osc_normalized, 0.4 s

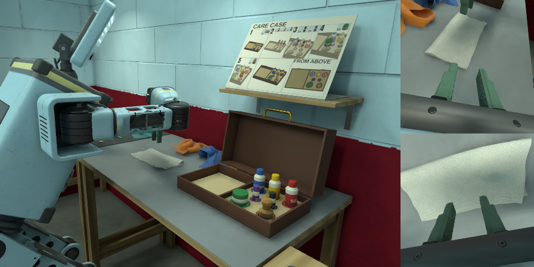R 517 9 104, 0 1 -100, -7 -100 -1, 39. L 446 248 123, 18 -86 -47, -98 -19 -3, 31. Base. Camera -225 -1090 477, 66 71 -25, 74 -68 3

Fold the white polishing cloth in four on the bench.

[0.005, 0.025, -0.226, -0.004, 0.004, 0.071, 0.29, -0.003, 0.004, -0.044, -0.152, -0.012, 0.028, 0.44, 0.000, 0.000, 0.000]
